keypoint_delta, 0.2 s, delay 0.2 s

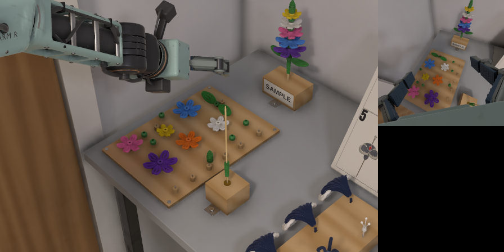R -41 700 946, 29 67 68, 95 -17 -24, 138. Base. Camera 919, -4 66 75, 100 6 0

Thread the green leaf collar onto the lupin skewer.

R487557596537499512522478478
